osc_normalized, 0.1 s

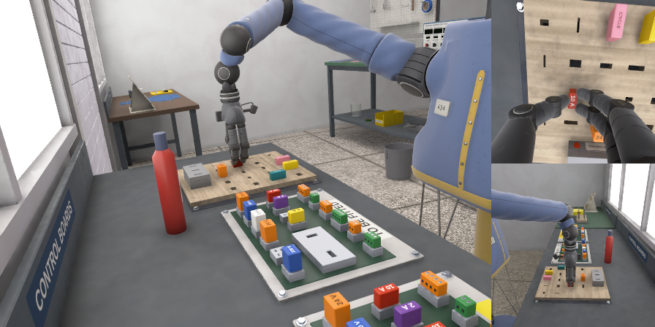R 703 -304 992, 0 0 -100, -7 100 0, 10, tips 0 -18 176, 15 15 178, -15 15 178. Base. Camera 932 838 1330, -21 -93 -30, -96 25 -11

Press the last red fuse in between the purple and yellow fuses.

[0.000, 0.000, 0.000, 0.000, 0.000, 0.000, 1.00, 0.000, 0.000, 0.000, 0.000, 0.000, 0.000, 0.000, 0.000, 0.000, 0.000, 0.000, 0.000]
